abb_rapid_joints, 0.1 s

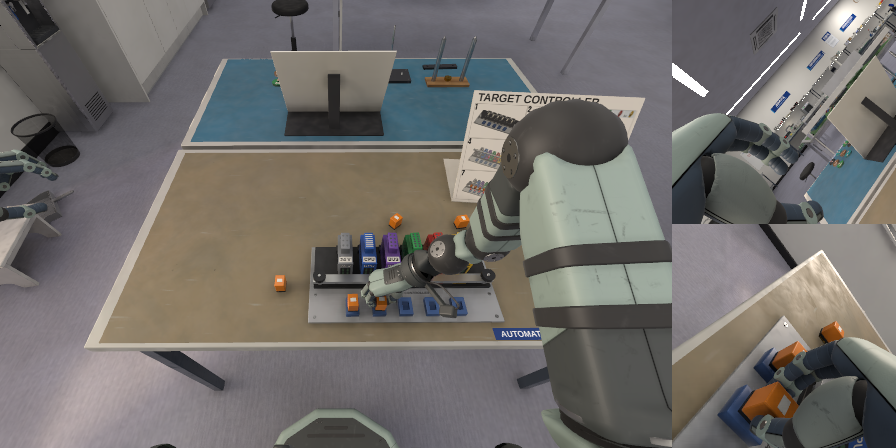R joints 118 -2 -9 112 -48 -5 -88, 392 -97 869, 1 2 -100, 0 100 2, 16, tips 13 24 105, 20 53 104, 6 52 104, -8 36 47. L joints 170 30 -66 117 -77 -7 -59, 424 418 1183, 61 -22 -76, -71 27 -65, 34, tips 13 -16 104, 20 -63 105, 5 -63 105, -8 -34 55. Torso joints 769. Base. Head 0 53. Camera 127 0 1494, 61 0 -80, 0 -100 0
T_ROB_R: MoveAbsJ [118.1,-2.5,-9.4,112.3,-47.9,-5.2,-87.6], vmax, fine, tool0;
T_ROB_R: g_MoveTo 15.9;
T_ROB_R: Set_thumb [13.3,23.9,104.7];
T_ROB_R: Set_index [19.5,52.5,104.4];
T_ROB_R: Set_middle [6.1,52.2,103.9];
T_ROB_R: Set_ring [-8.4,35.7,47.2];
T_ROB_L: MoveAbsJ [170.0,29.6,-65.8,117.2,-77.0,-7.3,-59.4], vmax, fine, tool0;
T_ROB_L: g_MoveTo 34.2;
T_ROB_L: Set_thumb [12.8,-16.0,104.2];
T_ROB_L: Set_index [19.8,-62.6,105.2];
T_ROB_L: Set_middle [5.1,-63.0,105.0];
T_ROB_L: Set_ring [-8.3,-33.9,55.1];
Set_torso [768.6];
Set_base [0.0,0.0,0.0];
Set_head [-0.1,52.6];

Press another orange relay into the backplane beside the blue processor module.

T_ROB_R: MoveAbsJ [116.1,-3.6,-9.1,110.7,-46.3,-4.8,-86.9], vmax, fine, tool0;
T_ROB_R: g_MoveTo 0.1;
T_ROB_R: Set_thumb [22.3,75.0,64.6];
T_ROB_R: Set_index [16.0,25.8,90.5];
T_ROB_R: Set_middle [3.9,26.5,88.1];
T_ROB_R: Set_ring [-8.4,36.2,47.8];
T_ROB_L: MoveAbsJ [169.8,29.5,-65.5,116.9,-76.8,-7.2,-59.2], vmax, fine, tool0;
T_ROB_L: g_MoveTo 34.6;
T_ROB_L: Set_thumb [12.6,-16.1,104.2];
T_ROB_L: Set_index [20.3,-63.0,105.0];
T_ROB_L: Set_middle [5.1,-63.1,104.9];
T_ROB_L: Set_ring [-8.3,-33.9,55.2];
Set_base [0.1,-0.1,0.0];
